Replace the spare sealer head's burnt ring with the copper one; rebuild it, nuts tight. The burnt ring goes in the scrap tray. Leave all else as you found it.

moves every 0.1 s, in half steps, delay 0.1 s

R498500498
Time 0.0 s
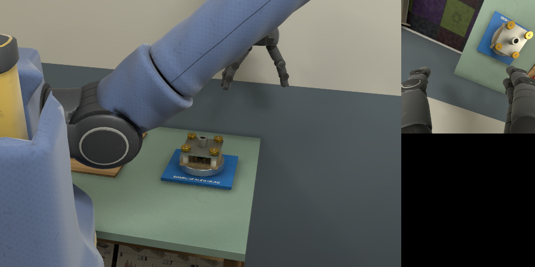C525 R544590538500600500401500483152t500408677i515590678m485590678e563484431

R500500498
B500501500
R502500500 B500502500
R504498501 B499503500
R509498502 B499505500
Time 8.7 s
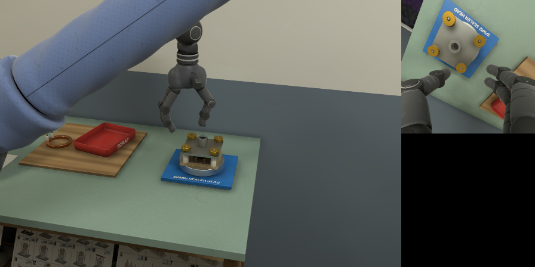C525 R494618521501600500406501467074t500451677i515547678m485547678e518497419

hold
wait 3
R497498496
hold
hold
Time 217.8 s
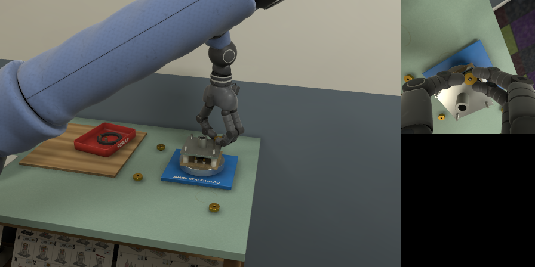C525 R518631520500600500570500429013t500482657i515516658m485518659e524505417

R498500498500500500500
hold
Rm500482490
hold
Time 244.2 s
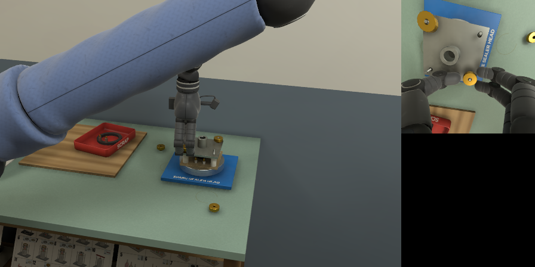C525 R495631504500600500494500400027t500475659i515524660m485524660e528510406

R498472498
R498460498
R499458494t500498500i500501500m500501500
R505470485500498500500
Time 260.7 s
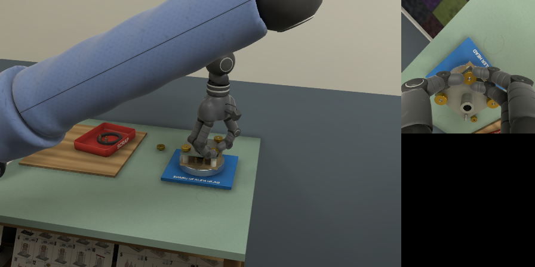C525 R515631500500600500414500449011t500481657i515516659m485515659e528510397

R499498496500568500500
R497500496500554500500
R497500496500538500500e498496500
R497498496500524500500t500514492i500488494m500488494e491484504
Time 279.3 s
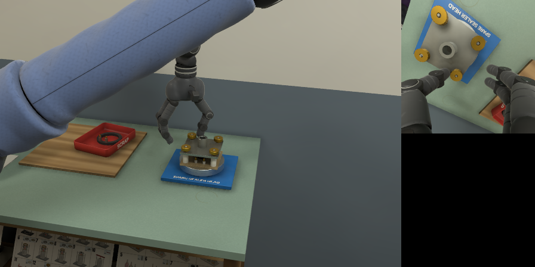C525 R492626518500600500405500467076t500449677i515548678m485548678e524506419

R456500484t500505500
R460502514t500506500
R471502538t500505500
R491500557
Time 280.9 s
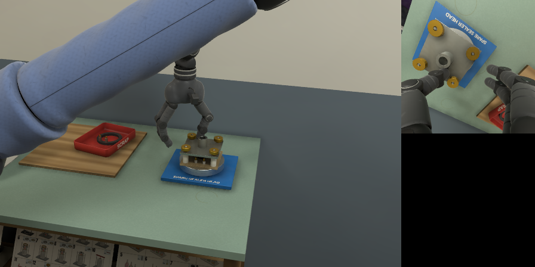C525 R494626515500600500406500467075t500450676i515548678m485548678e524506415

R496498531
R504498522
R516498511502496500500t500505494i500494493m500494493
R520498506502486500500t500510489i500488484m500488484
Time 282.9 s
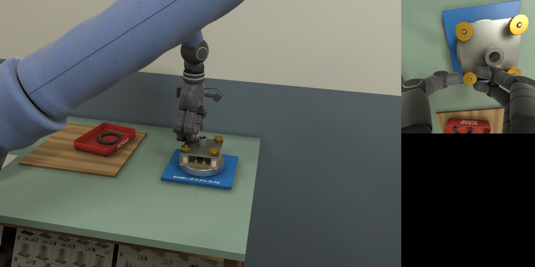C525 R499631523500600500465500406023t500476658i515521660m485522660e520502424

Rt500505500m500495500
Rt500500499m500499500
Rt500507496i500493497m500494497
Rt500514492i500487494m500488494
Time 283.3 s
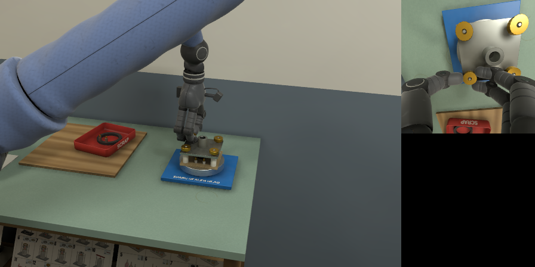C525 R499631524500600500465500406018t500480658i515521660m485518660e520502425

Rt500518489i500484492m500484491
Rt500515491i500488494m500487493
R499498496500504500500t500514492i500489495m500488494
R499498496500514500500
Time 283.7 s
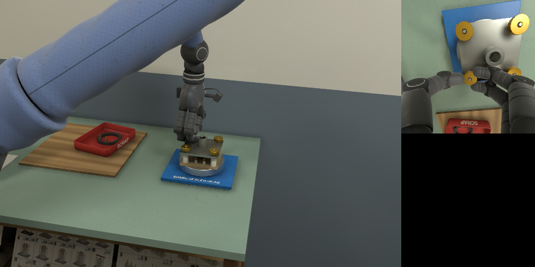C525 R499631524500600500464500407012t500482657i515518659m485516659e520502425

R499498496500528500500t500516491i500488494m500486493
R499498496500550500500t500518489i500486493m500485492
R499498496500568500500t500520488i500485493m500483491
R499498496502580500500t500520487i500485492
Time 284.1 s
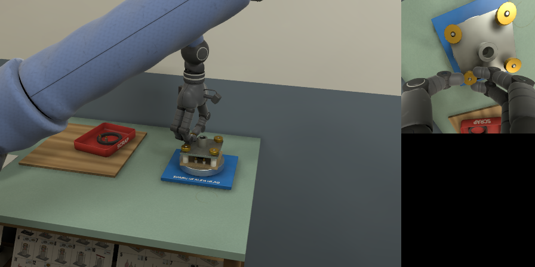C525 R499631523500600500440500420012t500482657i515517659m485516659e522504424

R499498496502584500500
R499498494500586500500
R499498494500586500500
R497496495500586500500e511520496
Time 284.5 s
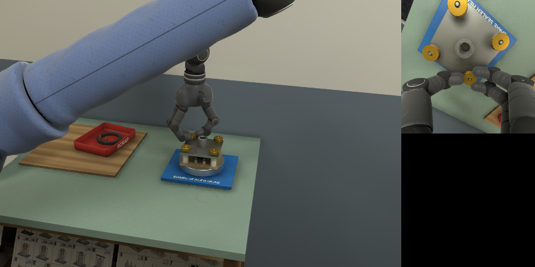C525 R500631523500600500404500470012t500482657i515517659m485516659e526510423

R497498495500580500500
R497498496500568500500e498498500
R497496496500552500500e484472503
R495496497500536500500t500519488i500486493
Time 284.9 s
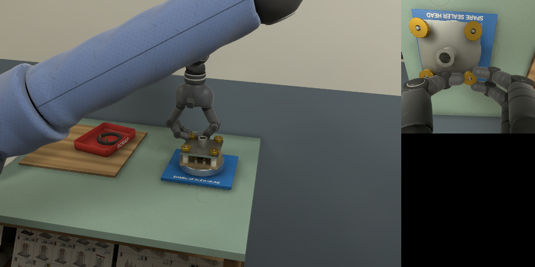C525 R500631523500600500403500524012t500482657i515517659m485516659e527512422

R495496497500522500500t500512493i500491496m500489494
Rt500503498i500498499m500497499
R498494498502498500500t500499500i500501500m500501500
R498496498502484500500t500498500i500502500m500502500
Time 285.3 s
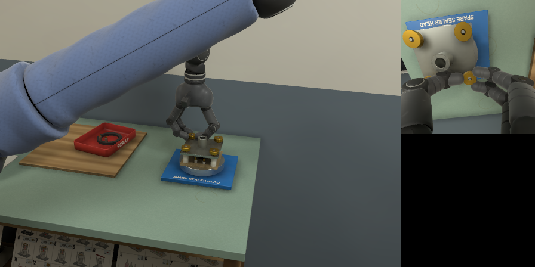C525 R499631523500600500407500537014t500481658i515518659m485517660e526510423

R498496498500464498500t500498499i500503499m500503499e490484502
R498498498500438498500t500496499i500504499m500505499
R498498500500416500500t500496500i500505500m500506500
R498500500500404500500i500503501m500504501
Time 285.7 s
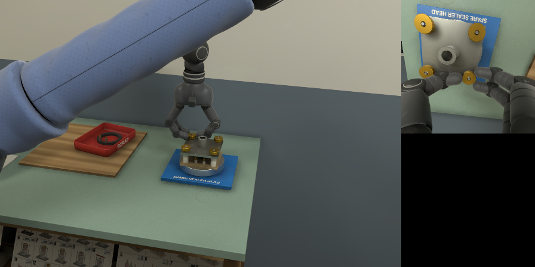C525 R499631523500600500400500502022t500477657i515521659m485521659e524507423

R498500500500402500500i500501501e481468506
R498500500500404500500t500500501
R498500500502406500500
R498500498502416500500
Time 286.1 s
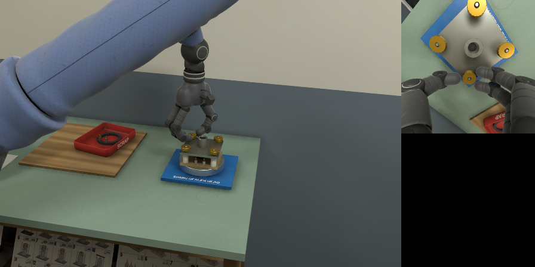C525 R499631523500600499424500435026t500475658i515524660m485524660e519500425

R498500498500430500500
R498500498500452500500
R498502498500470500500t500504500i500496500m500496500
Rt500507500i500493500m500493500
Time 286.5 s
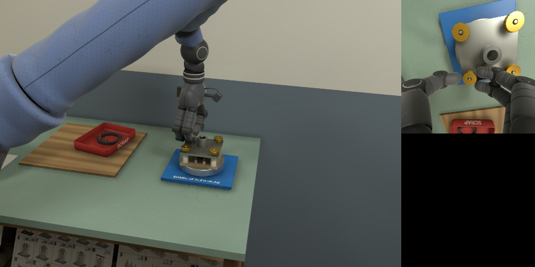C525 R499631523500600500461500408026t500475659i515523660m485524660e516496426

R498500498502496500500t500505497i500496498m500496498
Rt500499500i500498500m500497500
Rt500499500m500499500
Rt500508496i500492497m500492497
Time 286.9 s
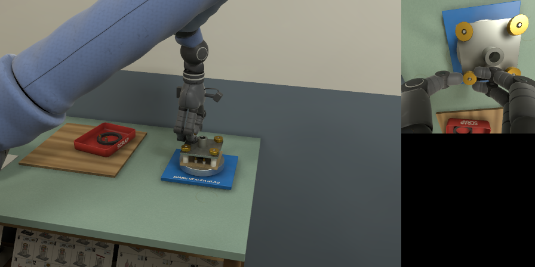C525 R499631523500600500465500406018t500479658i515520660m485519660e516496426

Rt500517490i500486493m500486493
Rt500514492i500488494m500488494
Rt500514492i500488494
Rt500515491i500487493m500487493
Rt500517489i500485492m500486492
Rt500518489i500484492m500485492
Rt500520488i500482491m500483491
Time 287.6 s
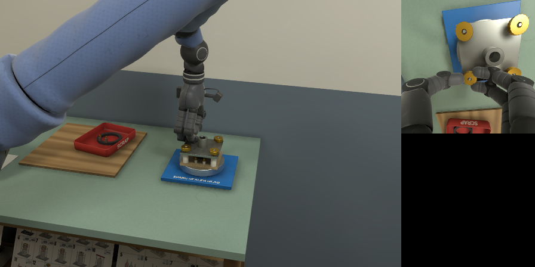C525 R499631523500600500465500406012t500482657i515517659m485516659e516496426

hold
hold
R497496496
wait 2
R499496496500514500500e498498500
R499496496500526500500
R499496496500536500500t500519489i500484492m500484492
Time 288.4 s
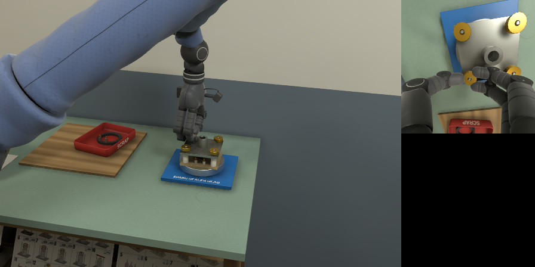C525 R499631523500600500459500409012t500482657i515516659m485516659e516496426

R499496496500544500500
R499496496500548500500
R499496496500548500500
R499496496502548500500
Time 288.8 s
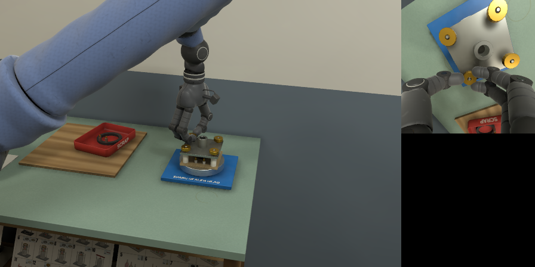C525 R499631523500600500433500426012t500482658i515516659m485516659e518498425

R499496496502550500500t500518489i500485492m500485492
R499496496500550500500
R497498496500548500500i500486492
R497498496500536500500t500517489
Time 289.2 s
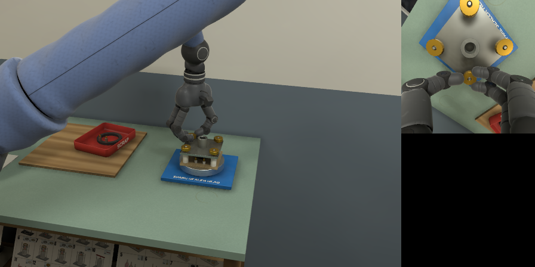C525 R499631523500600500412500453012t500481658i515516659m485516660e521502424

R498500498500498500500
hold
hold
hold
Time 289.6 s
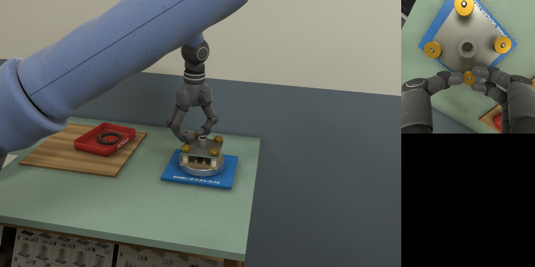C525 R499631523500600500411500455012t500481658i515516659m485516659e521503424

hold
Rt500516491i500487493m500487493
Rt500507496i500494497m500494497
Rt500499500i500500501m500500501
Rt500498500i500501500m500501500
R500500498t500498500i500503500m500503500
R500500498t500497499i500504499m500504499
Rt500496500i500506500m500506500
Ri500506500m500505500
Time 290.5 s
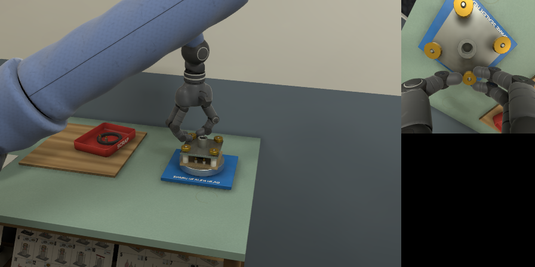C525 R499631523500600500410500456019t500478658i515519660m485520660e521503424

Rm500503500
Ri500501500
hold
R498490498
R498476498
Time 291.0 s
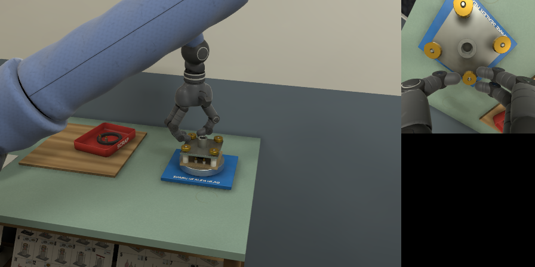C525 R499631523500600500410500456027t500474658i515524660m485524660e521503424

R500452498
R500432498
R497418496
R497414496t500498500i500502500m500502500
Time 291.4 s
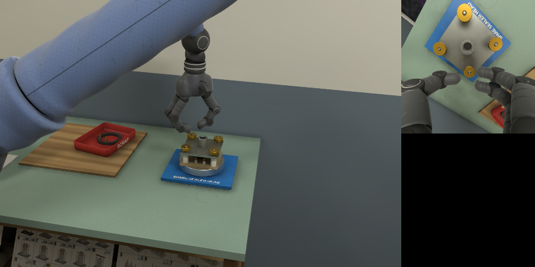C525 R499622523500600500410500456027t500474658i515524660m485524660e519498421

R498416498t500490501i500510500m500510500
R499422496t500487507i500518512m500518512
R506436489t500482517i500517517m500517517e473464479
R514454477t500485516i500511513
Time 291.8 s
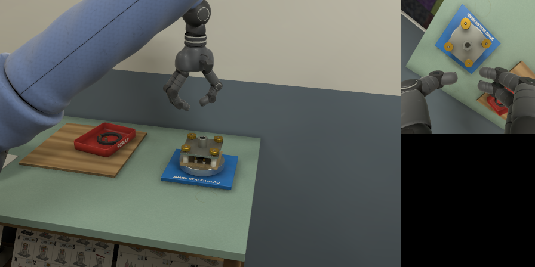C525 R499603523500600500410500456045t500466661i515533663m485533663e513489416

R517474472i500507507m500507507
R516492476
R509502484
hold
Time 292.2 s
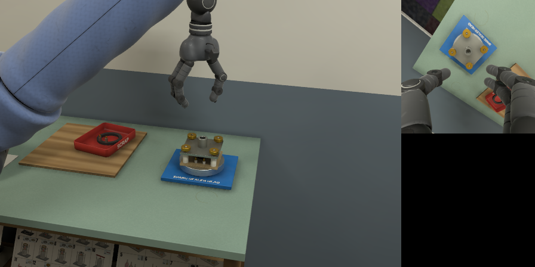C525 R503597518500600500410500456074t500451677i515547678m485547678e511486410

hold
hold
hold
hold
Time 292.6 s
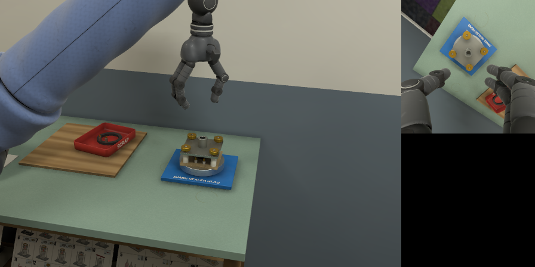C525 R503597517500600500410500456074t500451677i515548678m485548678e511486409

hold
R498502498
hold
hold
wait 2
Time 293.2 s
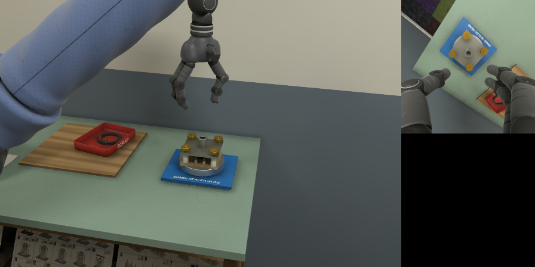C525 R503598517500600500410500456074t500451677i515548678m485548678e511486410

hold
hold
hold
hold
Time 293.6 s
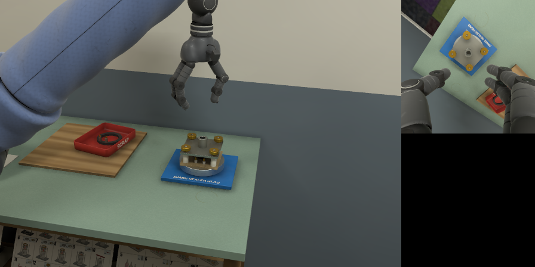C525 R503598517500600500410500456074t500451677i515548678m485548678e511486410

hold
hold
hold
hold
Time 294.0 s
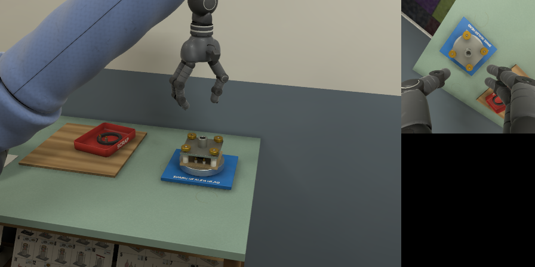C525 R503598517500600500410500456074t500451677i515548678m485548678e511486410

done
